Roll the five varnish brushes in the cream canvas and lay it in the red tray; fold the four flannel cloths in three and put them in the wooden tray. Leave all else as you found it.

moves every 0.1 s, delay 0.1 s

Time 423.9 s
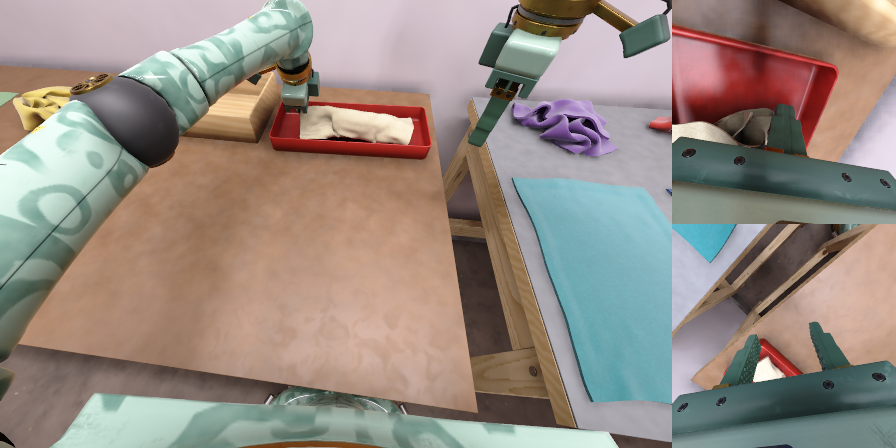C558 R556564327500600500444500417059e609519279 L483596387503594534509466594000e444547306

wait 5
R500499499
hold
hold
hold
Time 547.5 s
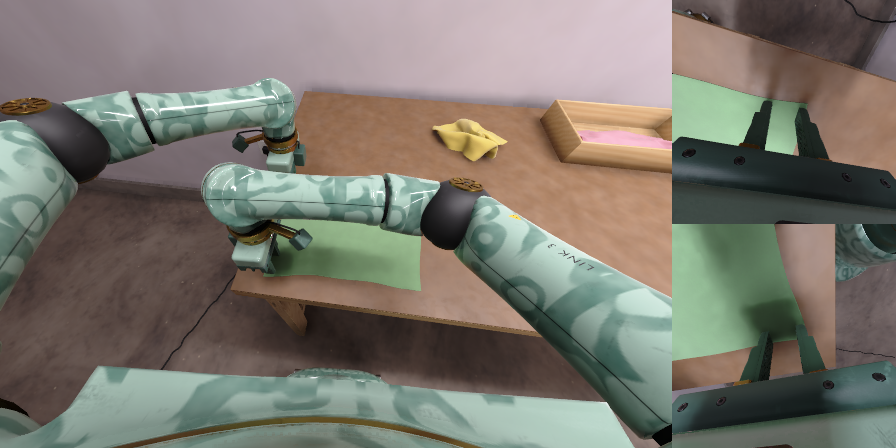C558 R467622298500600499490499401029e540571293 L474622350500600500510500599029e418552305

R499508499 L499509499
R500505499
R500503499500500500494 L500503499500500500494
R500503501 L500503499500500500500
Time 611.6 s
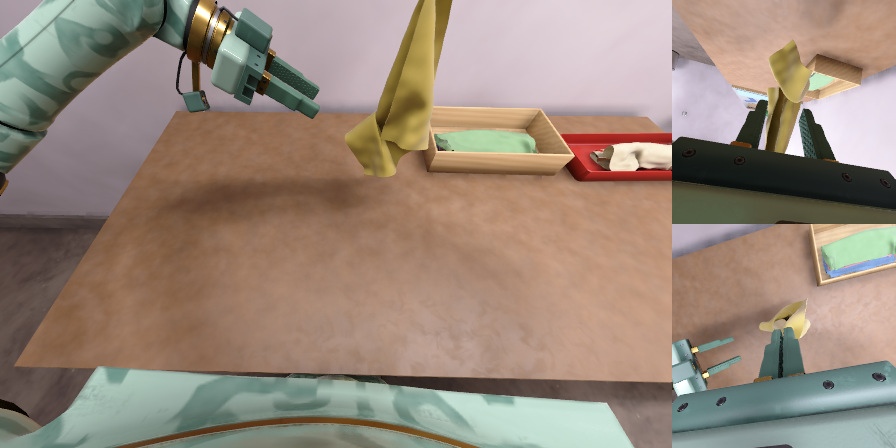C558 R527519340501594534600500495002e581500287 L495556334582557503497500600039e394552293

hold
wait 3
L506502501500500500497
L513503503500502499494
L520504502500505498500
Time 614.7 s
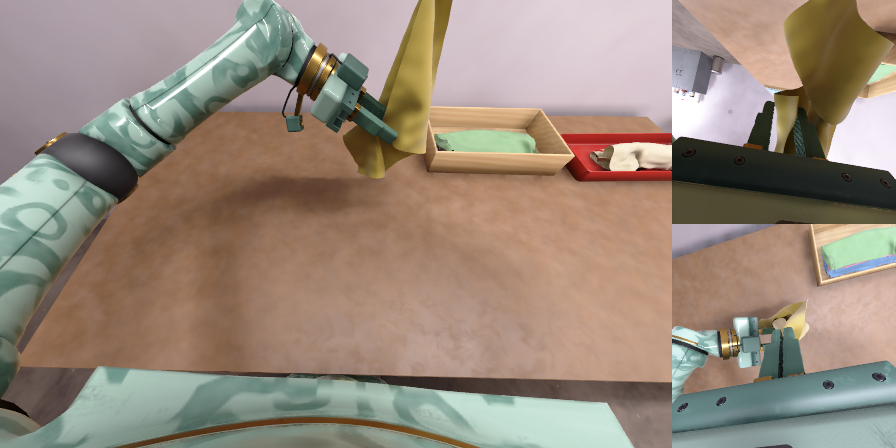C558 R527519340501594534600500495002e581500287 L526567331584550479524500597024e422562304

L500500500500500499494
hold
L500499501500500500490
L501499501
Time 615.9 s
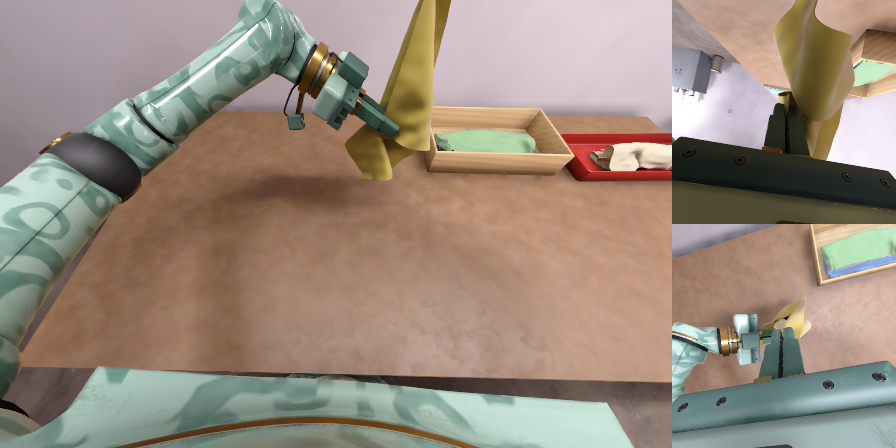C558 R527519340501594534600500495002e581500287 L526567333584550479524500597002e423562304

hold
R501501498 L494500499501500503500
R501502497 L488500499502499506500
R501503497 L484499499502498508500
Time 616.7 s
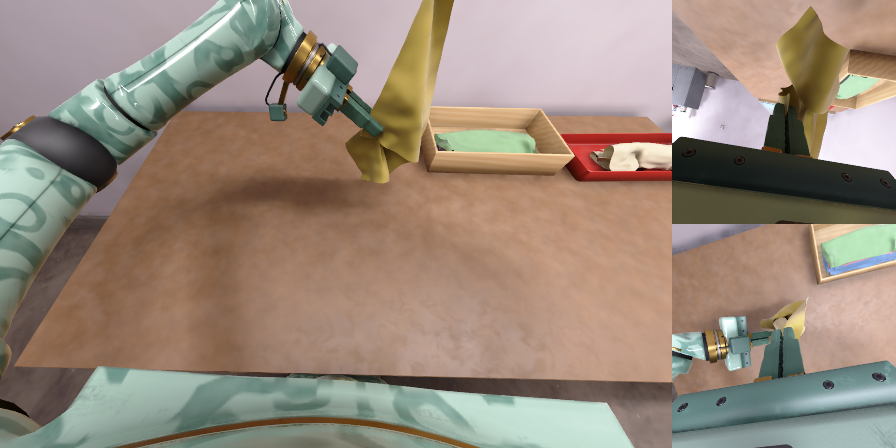C558 R527521338501594533600500495002e583501287 L518567332575564485520499598002e416554304

R501505495 L480495498504498512500e489475499
R501505495499500500500 L479493498504497513500
R501505495499501500500 L479492498504497513500
R501506494 L480492499503497514500
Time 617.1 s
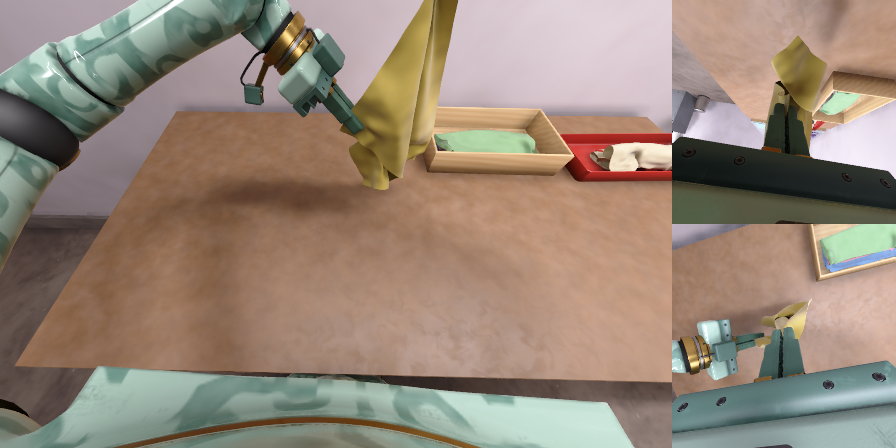C558 R528523337501595532600500495002e585502287 L509565332563577492517497599002e412544304

R502506494498500500500 L480491499503497514500
R502506494 L480489499504497514500
R502505494 L481488499504497514500
R501505494499500500500 L482487499504497515500
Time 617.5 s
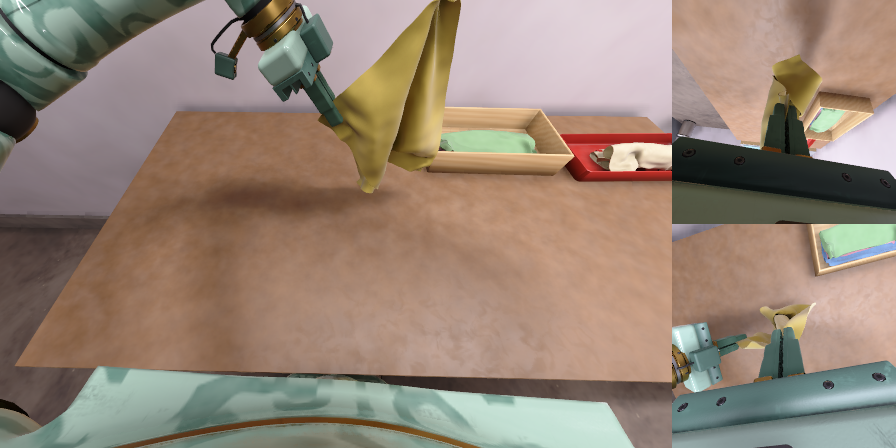C558 R528526335501595530600500495002e586502286 L502562332550587497514495599002e411536303

R501505495 L483486499504497515500
R501506495499500500500 L484486499504497514500
R501505494499500500500 L485485499504497514500
R501505494 L486484499504497514500
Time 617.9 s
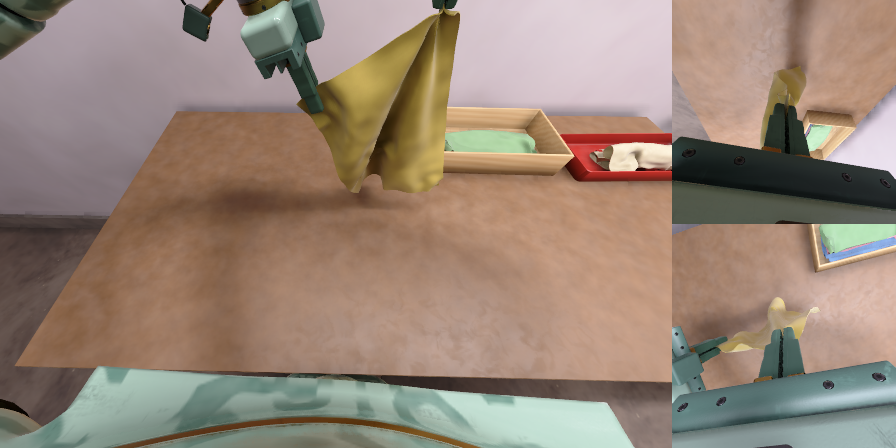C558 R529529332501596529600500495002e589503286 L493557332528596505510491599002e413522302

R502505495499500500500 L487484498504498514500
R502505495 L488484499504498513500
R501505495499500500500 L490484499503497513500
R501505495499500500500 L492484499503497512500
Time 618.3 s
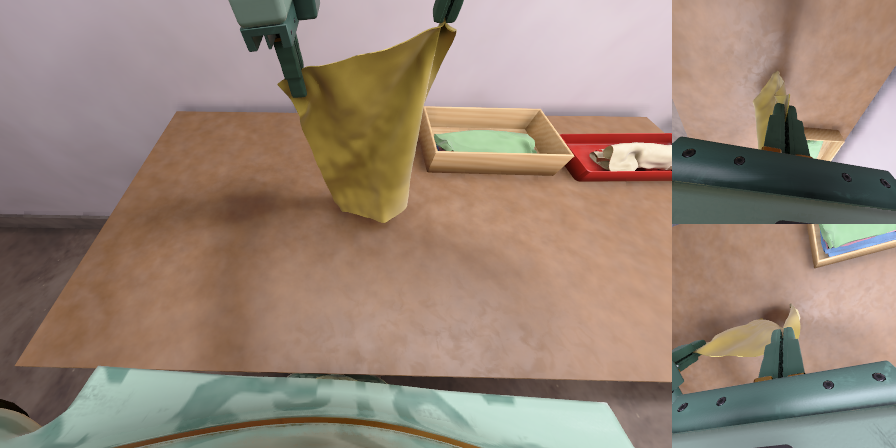C558 R530531331501596528600500495002e590504286 L489551332511599511509488599002e416513300

R501504495 L493484499503498511500
R501504496499500500500 L494485499503498511500
R500503496 L495485499503498510500
R501503496 L496487499503498509500
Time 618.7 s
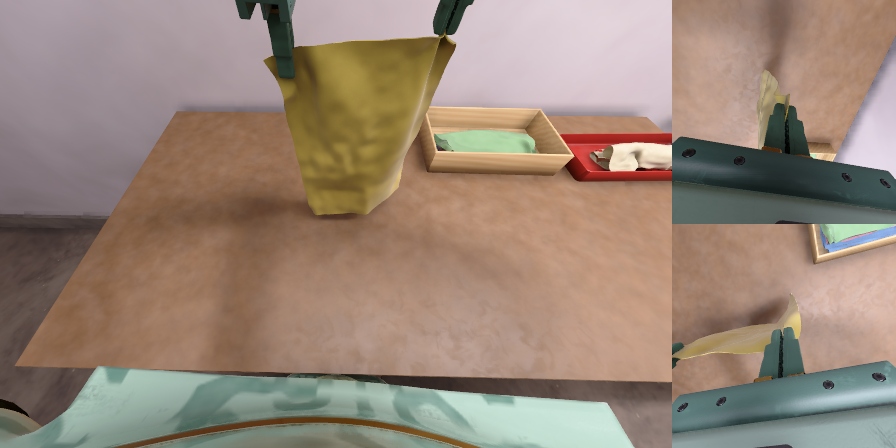C558 R530533329501596526600500495002e591505286 L485544332492599515507485599002e423502297

R501503497 L497488499503498507500
R500502498499500500500 L498492499502499505500
hold
hold
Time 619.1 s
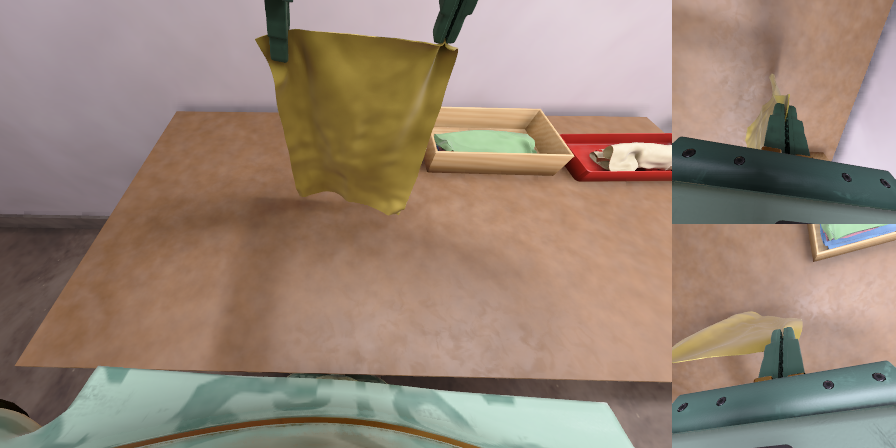C558 R530534328501597525600500495002e592505286 L484540331483597518507483598002e426498295

R500499499
hold
hold
hold
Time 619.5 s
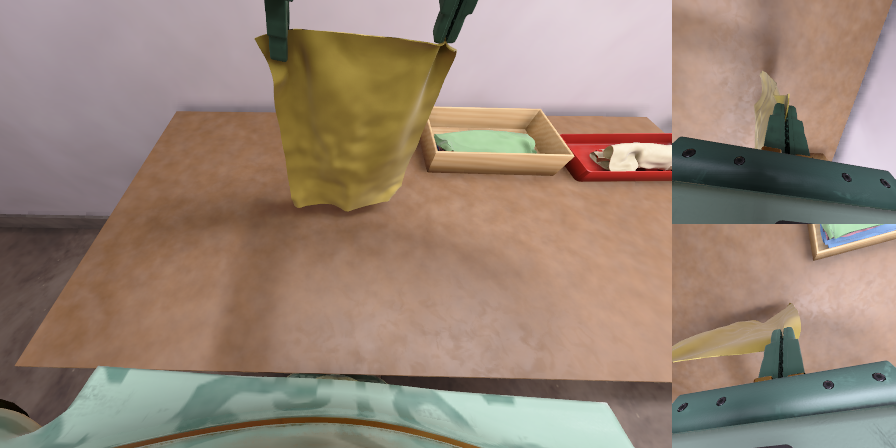C558 R530534328501597525600500496002e592505286 L484540331483597518507483598002e426498295

hold
hold
hold
hold
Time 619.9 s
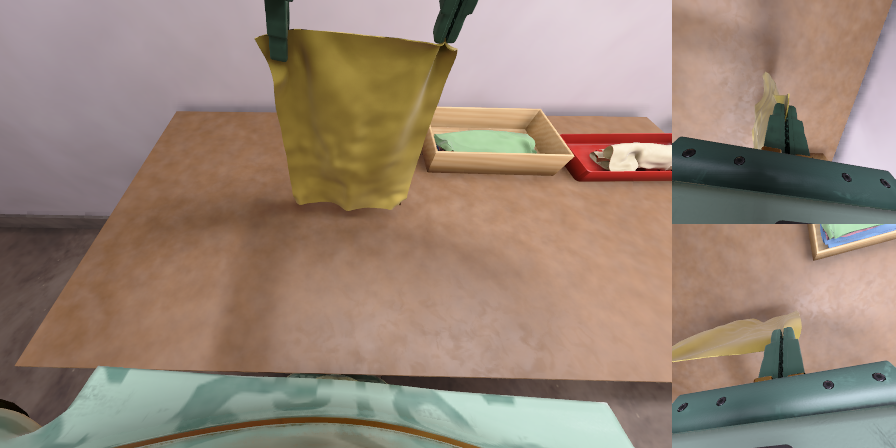C558 R530534328501597525600500496002e592505286 L484540331483597518507483598002e426498295

hold
hold
hold
hold
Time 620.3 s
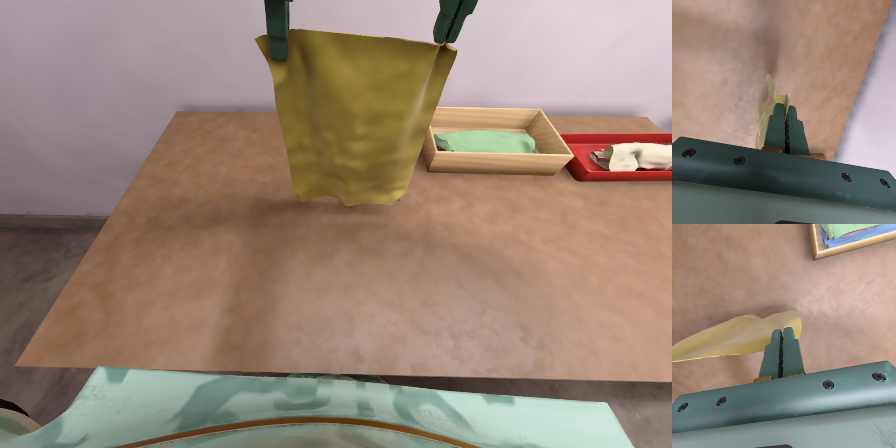C558 R530534328501597525600500496002e592505286 L484540331483597518507483598002e426498295

hold
hold
hold
hold
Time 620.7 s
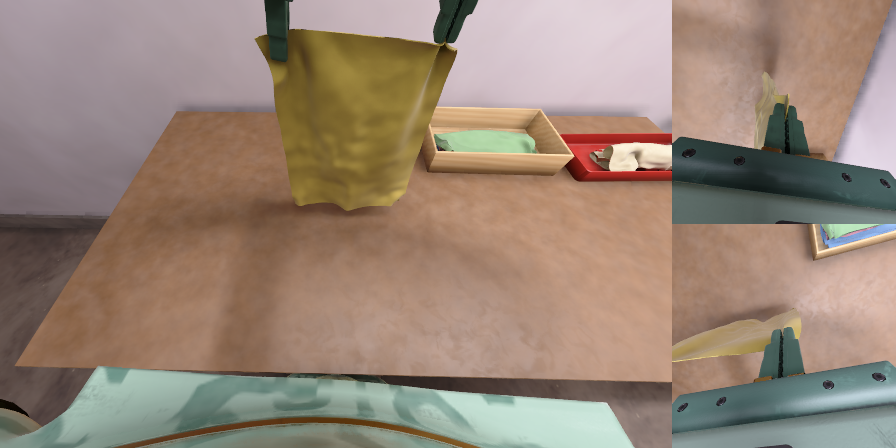C558 R530534328501597525600500496002e592505286 L484540331483597518507483598002e426498295

hold
hold
hold
hold
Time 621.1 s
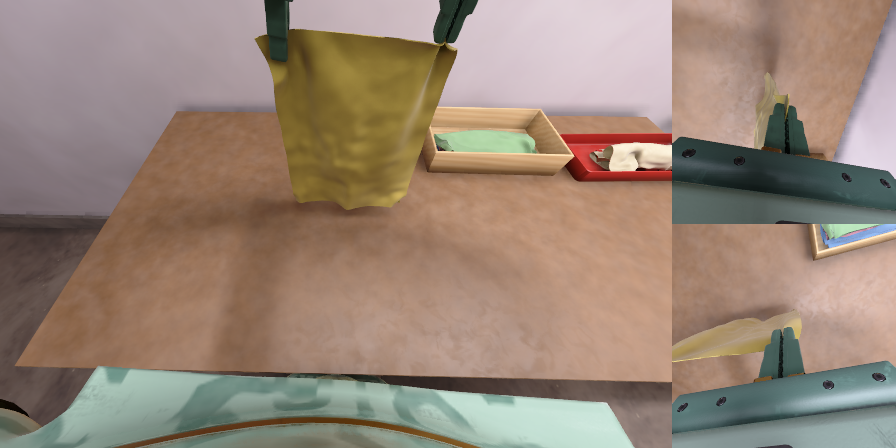C558 R530534328501597525600500496002e592505286 L484540331483597518507483598002e426498295

hold
hold
hold
hold
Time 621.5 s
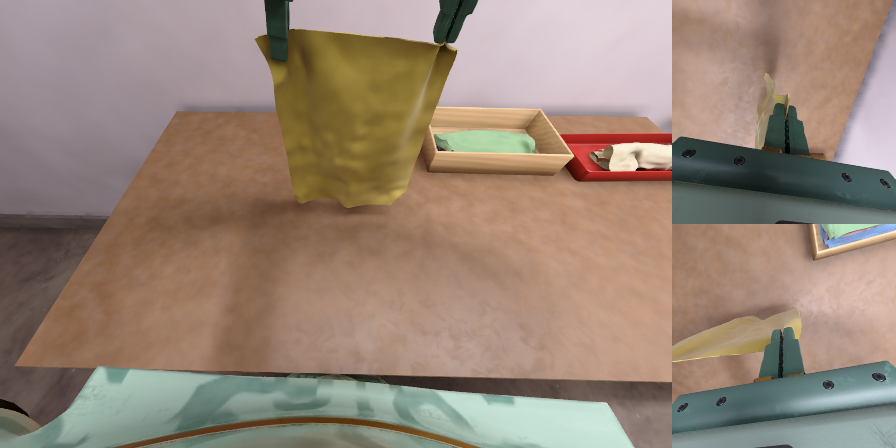C558 R530534328501597525600500496002e592505286 L484540331483597518507483598002e426498295

hold
hold
hold
hold
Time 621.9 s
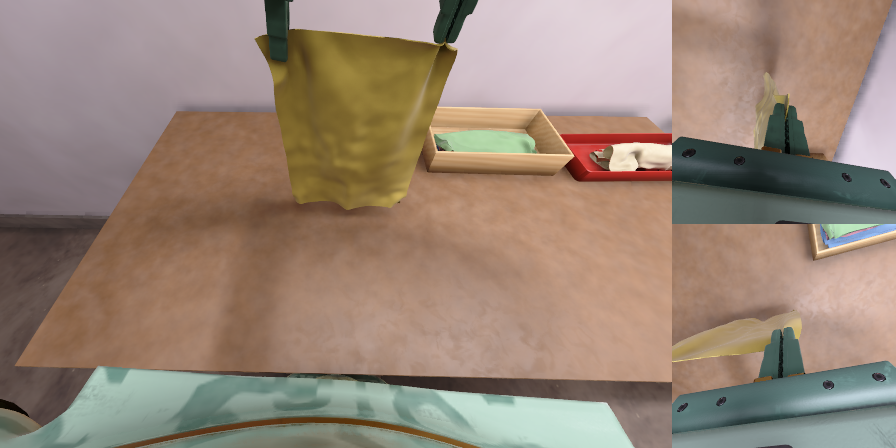C558 R530534328501597525600500496002e592505286 L484540331483597518507483598002e426498295

hold
hold
hold
hold
hold
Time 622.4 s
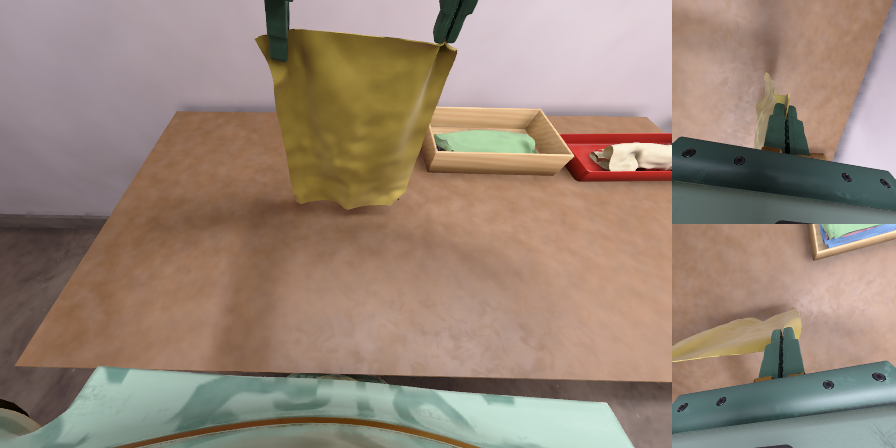C558 R530534328501597525600500496002e592505286 L484540331483597518507483598002e426498295

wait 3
R500500506 L500499505504500499500
R501500513499501500500 L501498511507500499500
R501501518 L501499516506500500500
R501502518499500500500 L501501518
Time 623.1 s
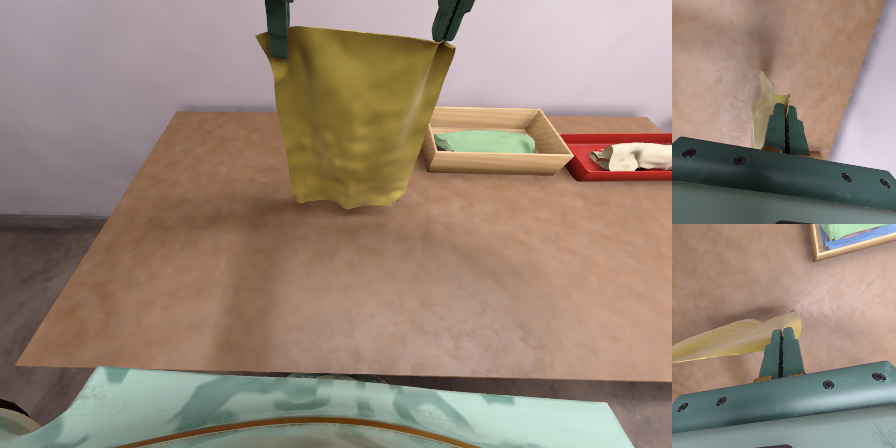C558 R530534331501597525600500495002e591506287 L484540334484596523507478597002e426499295

R501503519 L500503519
R501504519 L500504519
R501506521 L500507520
R501509521 L501509521
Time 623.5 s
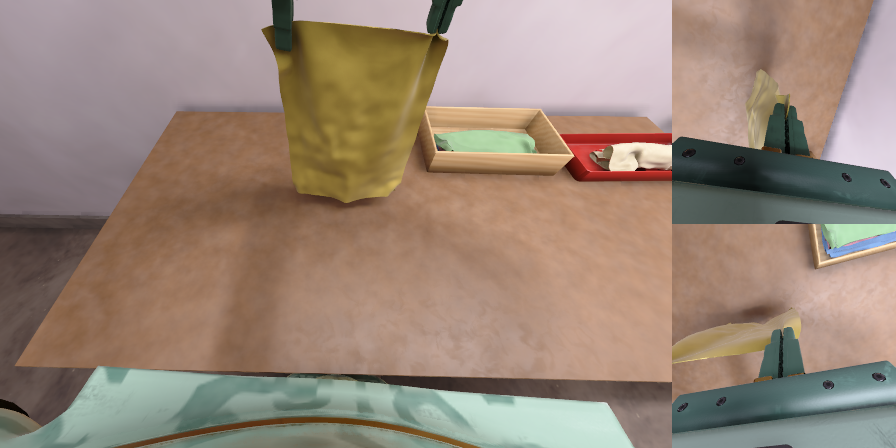C558 R531536340501597523600500495002e586510290 L484541343484596525507476597002e429503299

R501513517 L501513518
R501517511 L501517511
R500520501 L500520501
R500521492 L499521492500500500500
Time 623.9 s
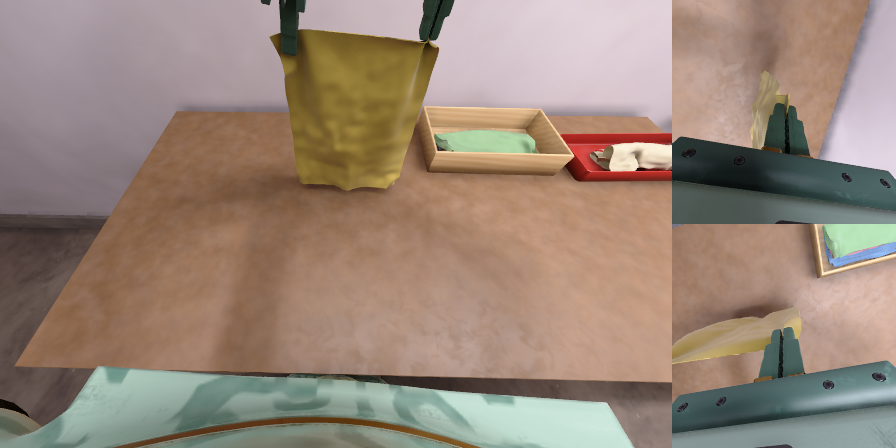C558 R531542346501597524600500495002e586515293 L485548349484595525507476597002e430508301

R499518483 L499518483
R499514477499500500500 L500514476499500500500
R499512473498500500500 L499511474498500500500
R499512473 L499511473
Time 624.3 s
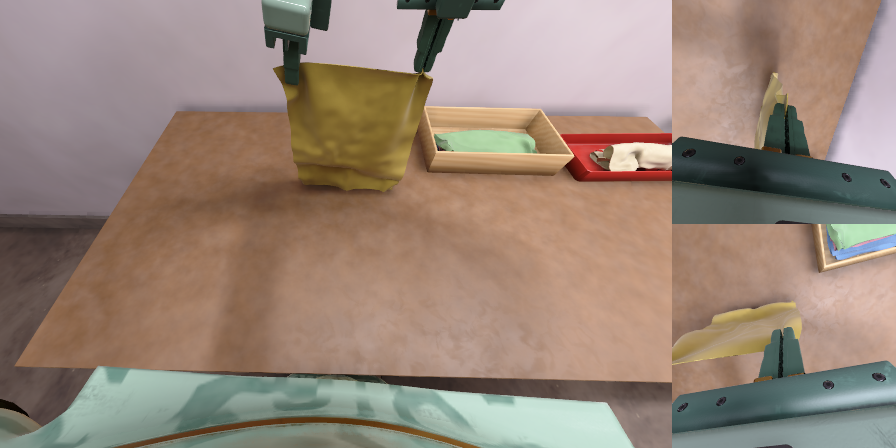C558 R531549339501597524600500495002e591518292 L485555342484596525507476597002e426509301

R498513474498500500500 L499512474498500500500
R498513475497500500500 L499513475
R499514476 L499514476498499499500
R499515477498500500500 L499515477498499499500e494506501
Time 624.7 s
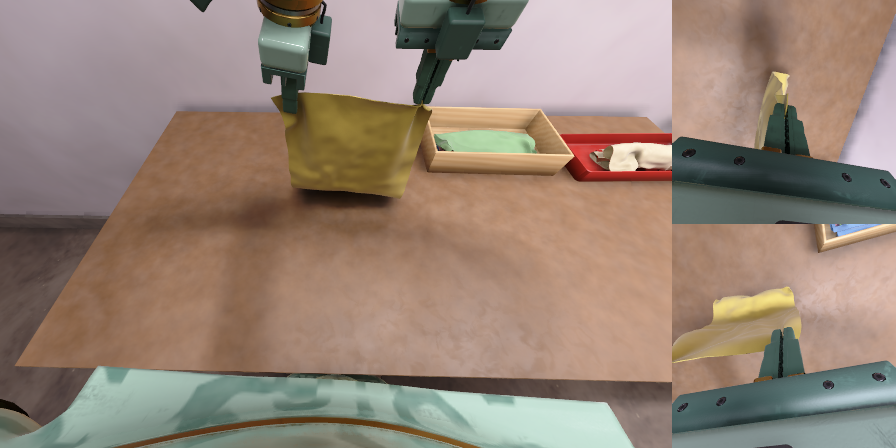C558 R530554330501598522600500495002e595518290 L484560333484596523507478597002e423509300

R499517478498500500500 L500517478498500499500
R498517480498500500500 L500518480498500500500
R499517481498500500500 L499517481498500499500
R499517481498500500500 L499517481498500499500
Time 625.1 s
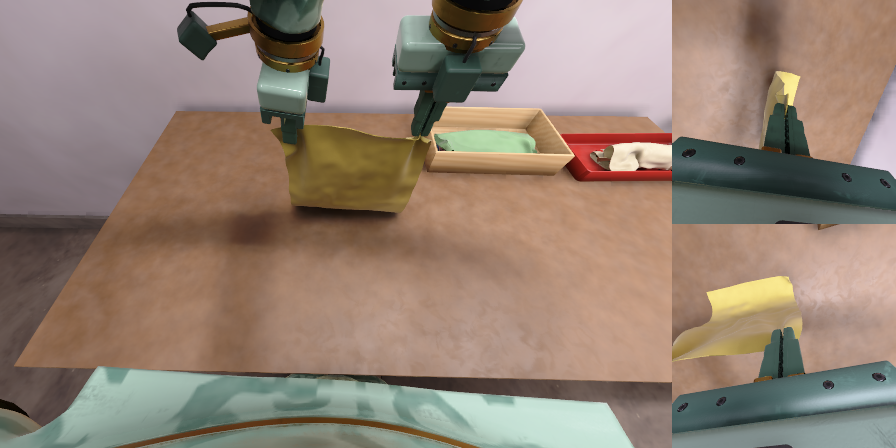C558 R530562320501598519600500495002e598521289 L484568323484597520506481598002e420512301

R499517481498500500500 L499516481498500499500
R499516482498500500500 L500515482
R499515483 L500515483498500499500
R499514483498500500500 L500515483
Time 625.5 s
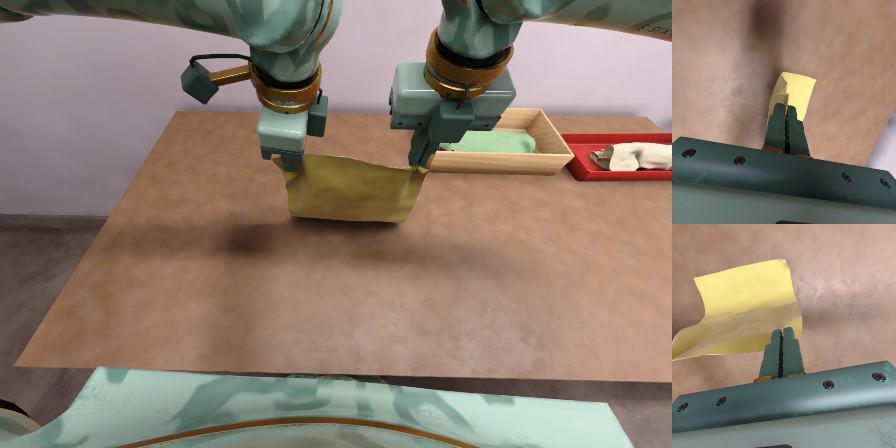C558 R529569313501599517600500495002e600524289 L483575315486597518506483598002e419515301

R499513484 L499513485
R499512486 L499512486499500499500
R499512487499500500500 L499512487
R499511488498500500500 L499511488498500500500
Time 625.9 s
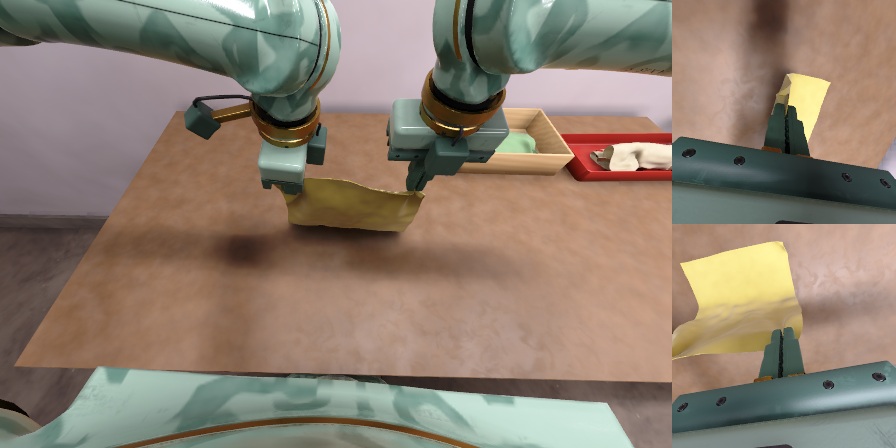C558 R529574307501599515600500495002e600526289 L483580310487598516506485599002e418516302

R499506493 L500506492
hold
hold
hold
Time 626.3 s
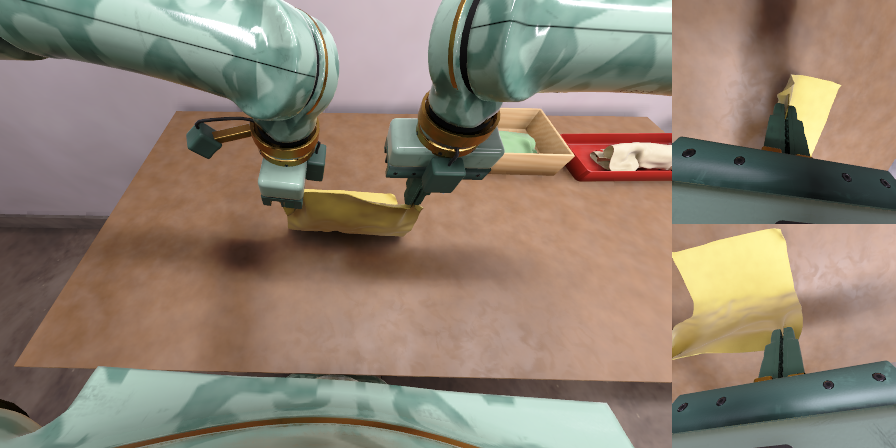C558 R529577304501599514600500495002e600527289 L483583307487598514506486599002e418518302

hold
hold
hold
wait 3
R501500507 L500500507
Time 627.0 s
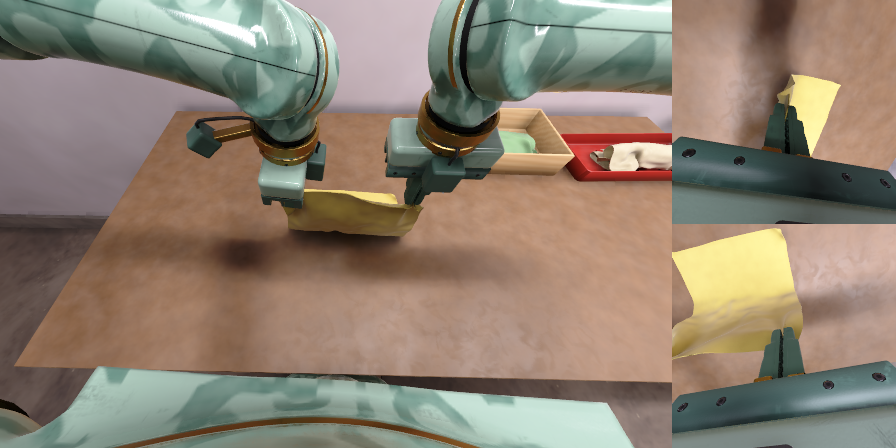C558 R529577304501599514600500495002e600527289 L483583307487598514506486599002e418518302

R501500514499500500500 L500500515499499500500
R501501519498500500500 L500501520498499500500
R501502520498501500500 L501502520498500500500
R502502521 L501503520498500500500
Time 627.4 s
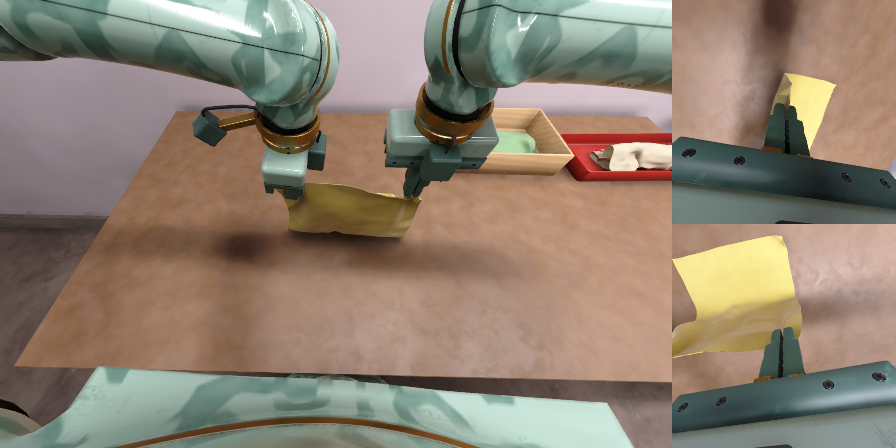C558 R529578310501599511600500495002e600529290 L483583313487598512506489599002e418520303

R502503522499500500500 L501503521
R502508522498500500500 L500508522499500499500e501515504
R501513521 L500513522499500499500e502520505
R501517521499500500500 L500517522498500499500
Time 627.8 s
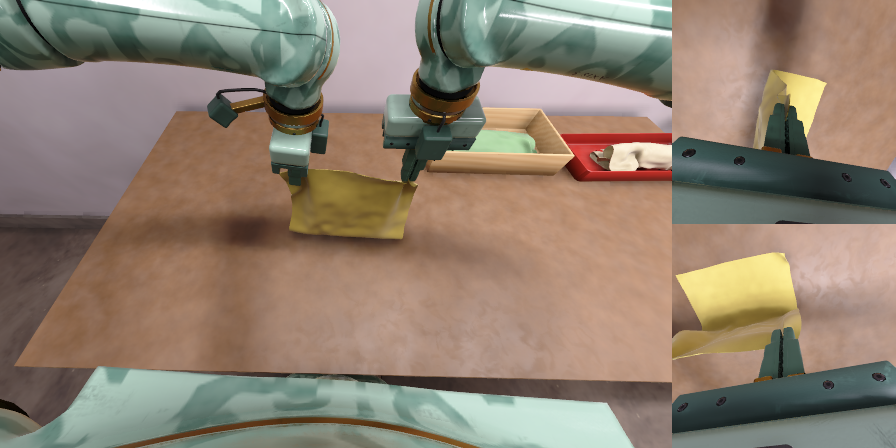C558 R530580320501600509600500495002e598533292 L483586322487599510506491599002e419526305

R501519521 L501519520499500498500
R501521520499500500500 L501521520499500498500
R501521520 L500521520
R502520520499500500500 L500520520499500499500
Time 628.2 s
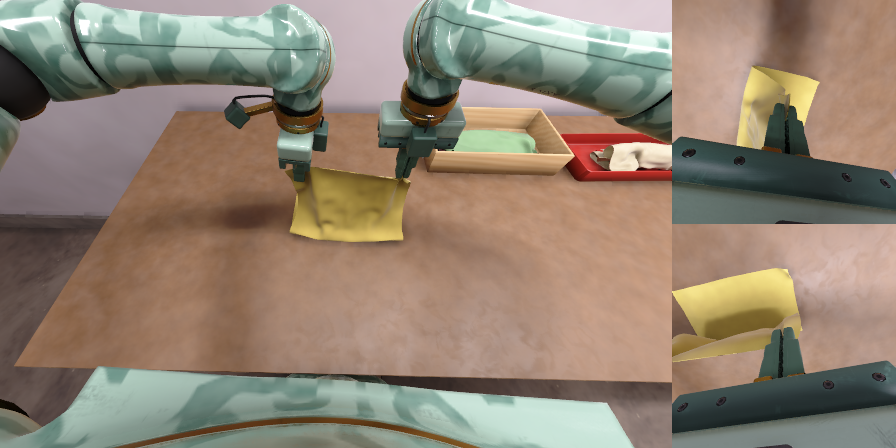C558 R530587328501600507600500495002e595539294 L484593330489599508506493600002e420532306

R502518519 L501519519
R501517518 L501518518500499499500
R501517517500500500500 L500517517500499499500
R501516516 L500516516500500499500
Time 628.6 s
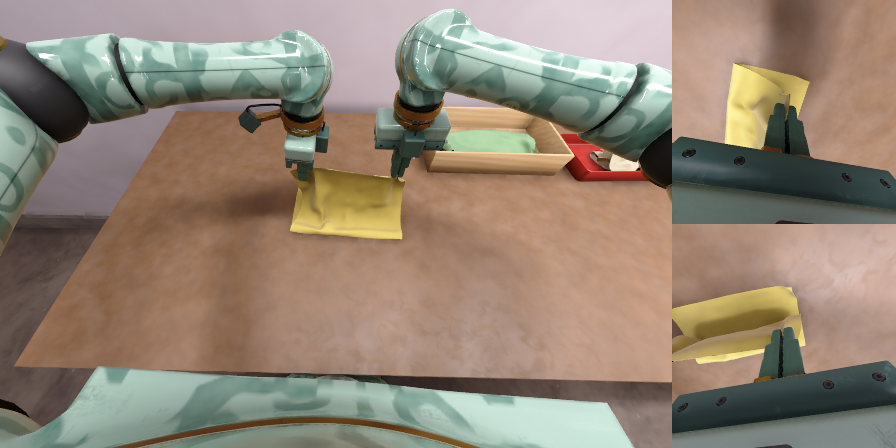C558 R531596337501600505600500495002e591547295 L484602340490599506505495600002e424541307

R501515515 L500515515
R502513513 L500514513500500499500
R501511512 L500512511
R501507507500500500500 L500506506
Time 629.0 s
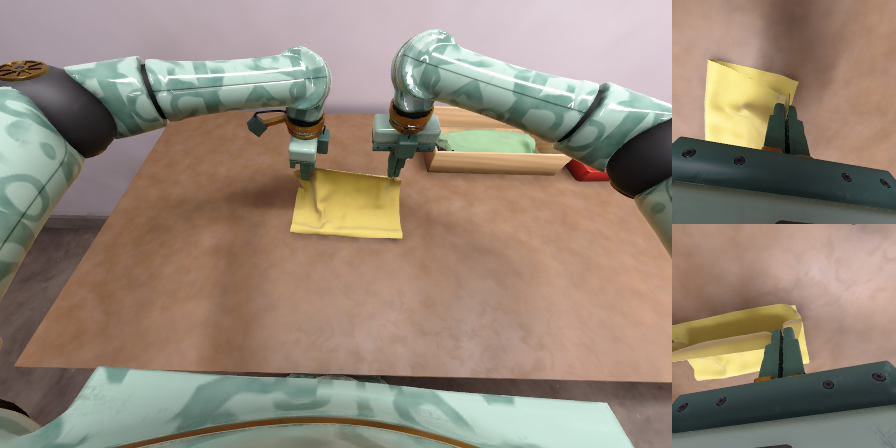C558 R531603343500600505600500495002e588551296 L485608346491599505505495600002e426546308

L500502502
hold
hold
R500489499 L500489499
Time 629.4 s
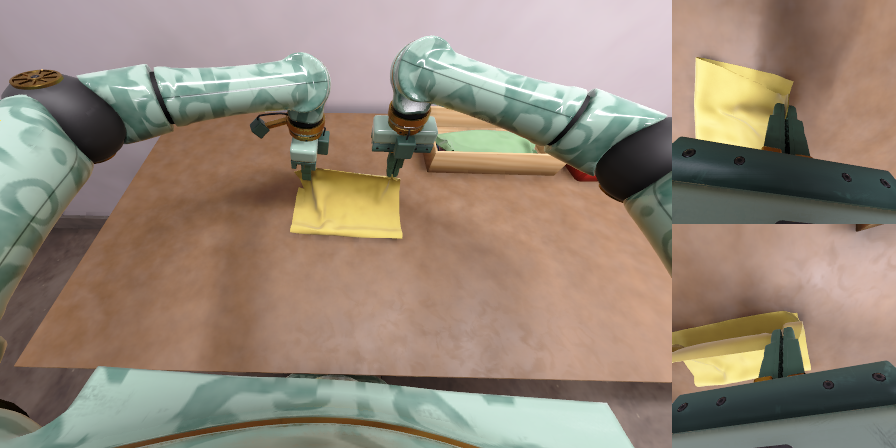C558 R531604344500600505600500495002e588551296 L485610347492599506505494600002e427547308

R500479499501500500500 L500479499501500501500
R500471499 L500471499
R501470499501500500500 L500469499501500501500
R500468499501500499500 L499468499501500501500
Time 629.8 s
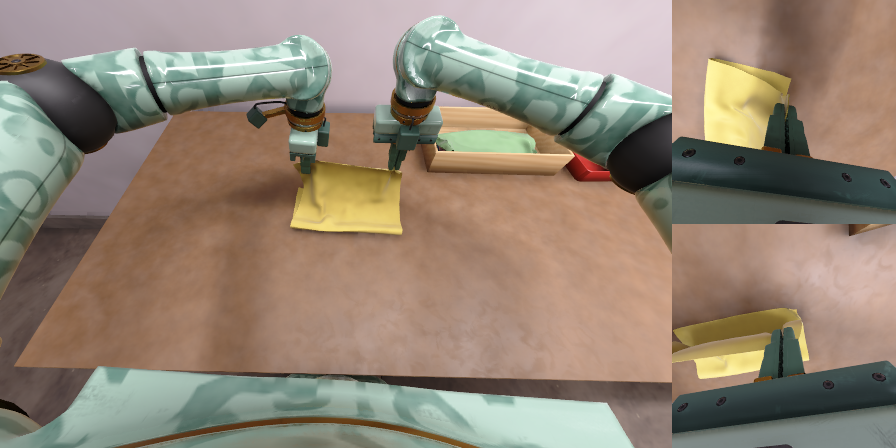C558 R531595344500600506600500495002e589545297 L485601347491599507505493600002e426540308

R500469497502500499500 L499469497501500502500
R500471496 L500471496
R501476496501500500500 L500476496501500501500
R500486497 L500486497
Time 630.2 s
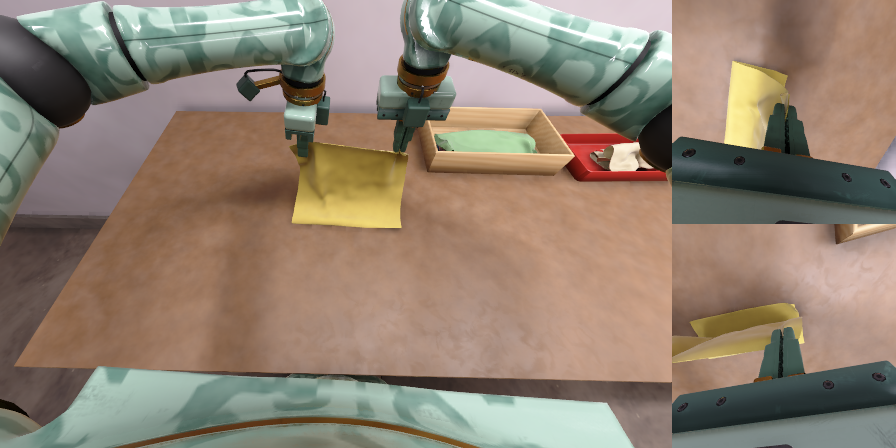C558 R531583343500600509600500495002e589538296 L485589346489599509506492600002e426532307

R499495498
hold
L500499500
hold
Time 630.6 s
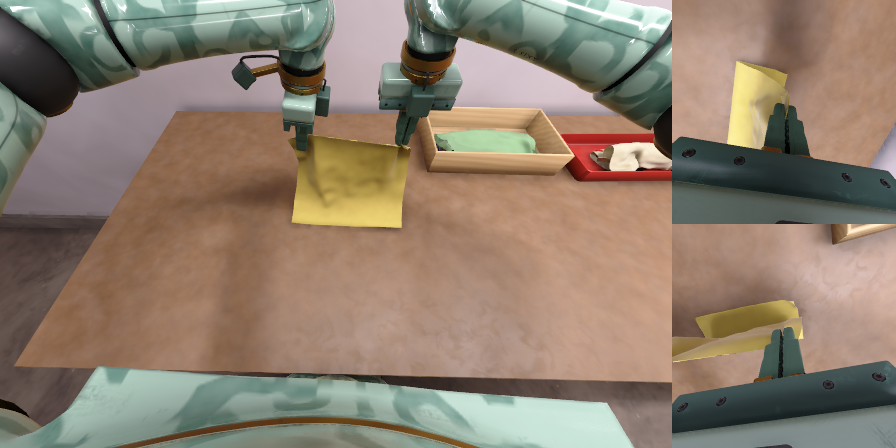C558 R531581343500600508600500495002e589537296 L485587345489599509506491599002e426531307

hold
hold
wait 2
R501508503 L500508503
R501517507499500500500 L500517507499500500500
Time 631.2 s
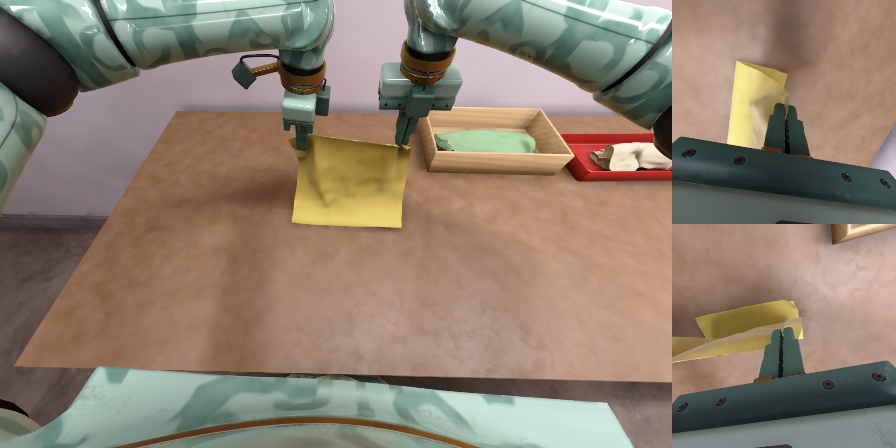C558 R531582343500600509600500495002e589538296 L485587346489599509506491599002e426532308

R501525509 L500525509498500499500
R501527509499500500500 L500527509
R500528507499500500500 L500529507499500498500
R500528506 L500529505
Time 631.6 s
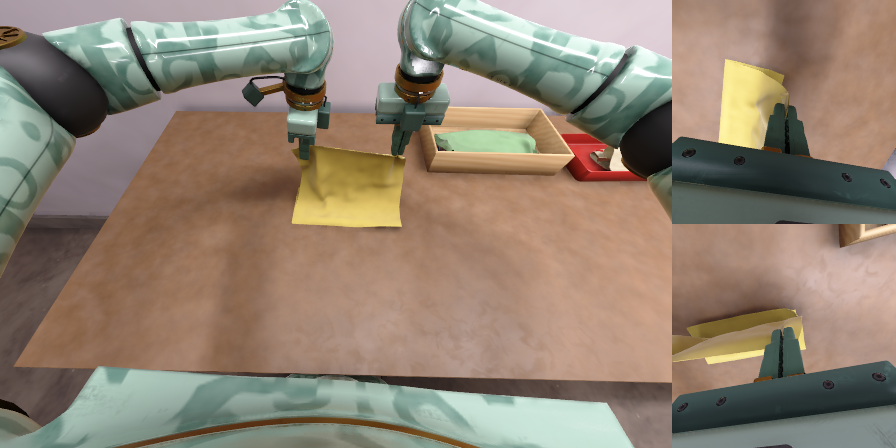C558 R531593347500600506600500495002e587545297 L485599350490599507506494600002e428540308

R500527504499500500500 L499527504499499499500
R501523502 L499523502500499499500
R501517495 L500516495503500499500
R500513487 L499510488506500499500
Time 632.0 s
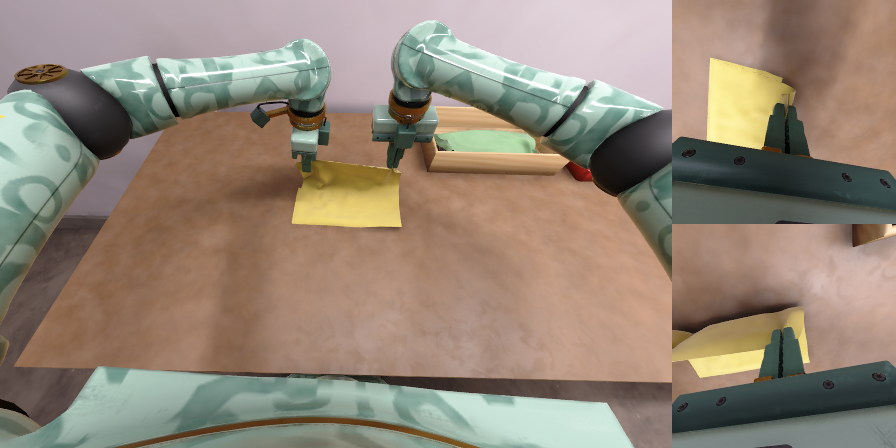C558 R531602348500600505600500495002e585550297 L485608351491599506505494600002e429545308

R499512481499501500500 L499508483508500499500
R499514479 L499509482508500498500
R500516478 L499511481508500498500
R500517477499500500500 L499512480508500498500
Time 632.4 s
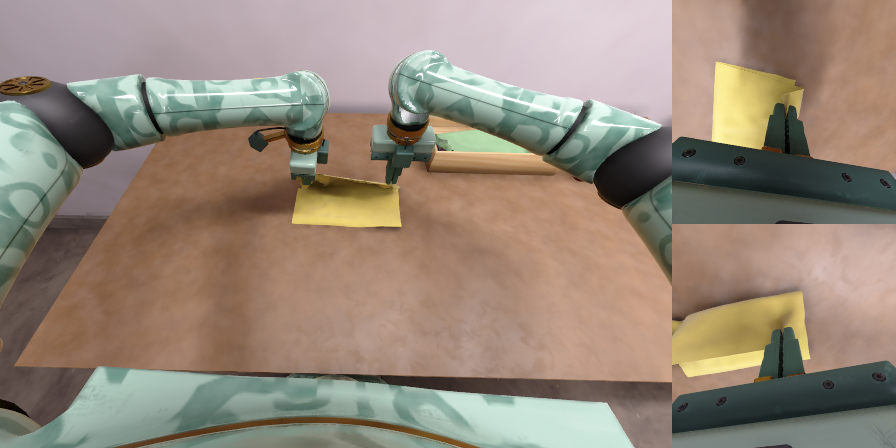C558 R531609340500600504600500495002e590554295 L485613343494598519505482598002e421548306

R499518476498499500500 L499512479508500498500
R499518477 L499513479507501498500
R499518478498500499500 L498512481507501497500
R500517479 L499511482507501497500
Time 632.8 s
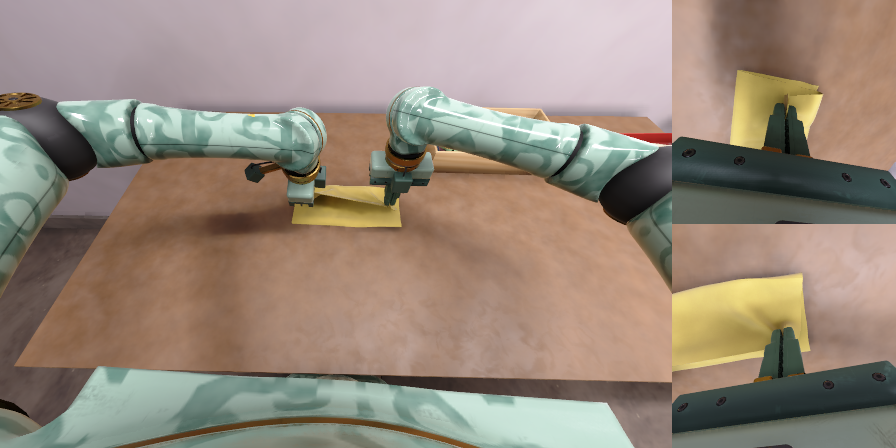C558 R530617330500600502600500495002e593559292 L484618335497596529505471596002e416552304

R500514481498500500500 L499508484507501497500
R500511484498500500500 L499506486507501497500
R500507490 L499503492504500497500
hold
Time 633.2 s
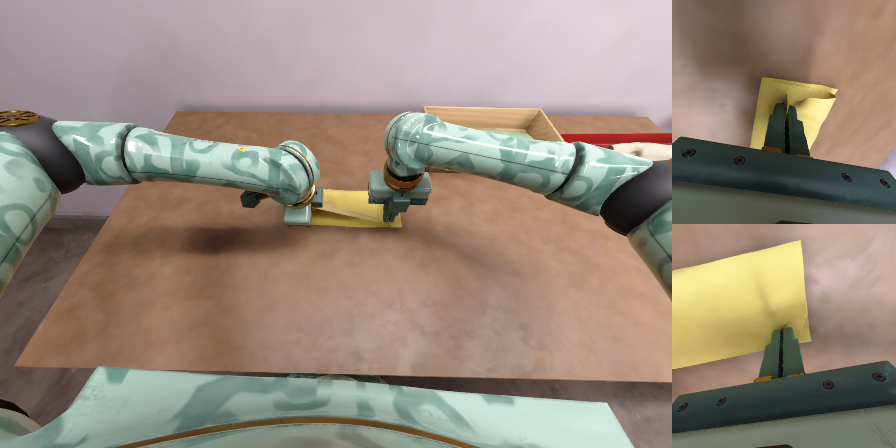C558 R530621324500600500600500495002e595562291 L484621329502593537505463593002e412555303

R501500499 L499499500500500500500
hold
hold
hold
R501502500500500500500 L499499500500500500504
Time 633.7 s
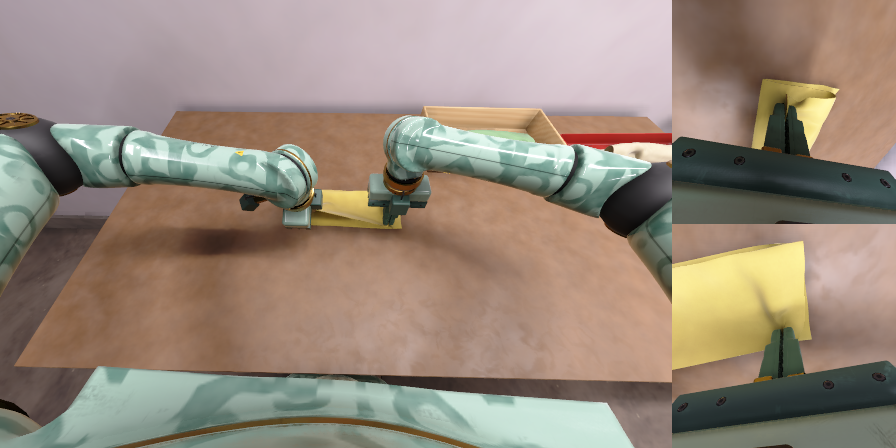C558 R530622324500600500600500495002e595562291 L484621329502593537505463593002e412555302

R502504500500500501510 L499499500500500500510
R505503500500500501500 L499498498
R507502500500500500518 L498497495501500501521
R507501499 L499496492
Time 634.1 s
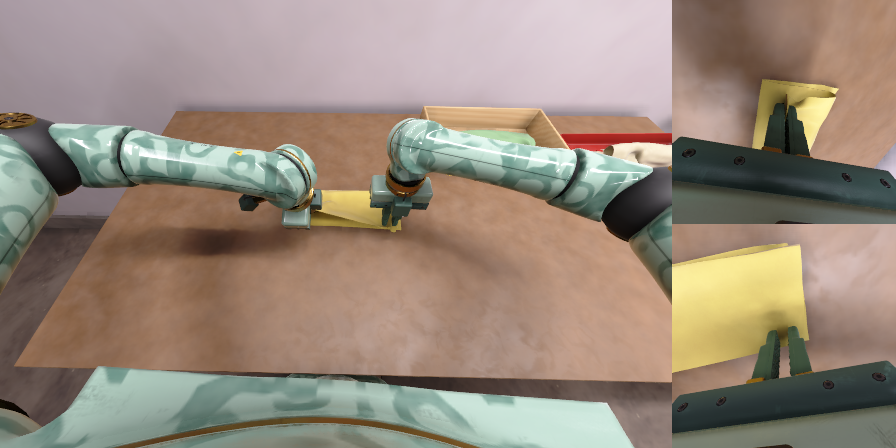C558 R531623324498600500600502495023e596563290 L484621328502593537505463593002e411555302

R506500499500500500509 L500496491500500500532
R506499500 L500496492
R506499500500500500504 L500495492
R504495498500500501500 L500490491
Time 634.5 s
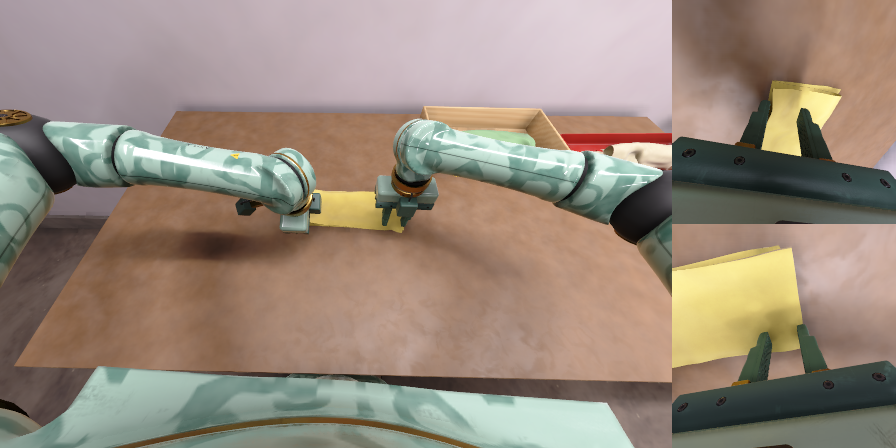C558 R534623324498600500600502495036e598563289 L484619325502593537505463593034e411554302

R503491497 L500485491500499500500
R503492497 L500484494499495498500
R503497498 L499488498497489496503
L499493500495485494500
